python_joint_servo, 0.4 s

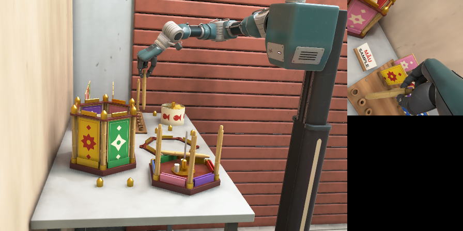R joints 58 72 -64 113 52 -58 21, 545 -303 252, 10 -25 -96, 94 35 1, 2, tips 15 34 124, 17 59 125, 7 44 63, -10 42 57, -22 41 52. Torso joints 777. Base. Camera 666 1198 514, -17 -95 -28, -99 15 7
arm.servo_j([1.011, 1.261, -1.118, 1.965, 0.910, -1.018, 0.359])
arm.gripper.move(0.002)
arm.move_thumb(0.015, 0.034, 0.124)
arm.move_index(0.017, 0.059, 0.125)
arm.move_middle(0.007, 0.044, 0.063)
arm.move_ring(-0.010, 0.042, 0.057)
arm.move_little(-0.022, 0.041, 0.052)
torso.move(0.777)
base.move(0.000, 0.000, 0.000)

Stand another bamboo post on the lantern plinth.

arm.servo_j([1.033, 1.095, -1.123, 2.037, 0.909, -1.078, 0.287])
arm.gripper.move(0.000)
arm.move_thumb(0.017, 0.050, 0.119)
arm.move_index(0.018, 0.045, 0.120)
arm.move_little(-0.022, 0.041, 0.051)
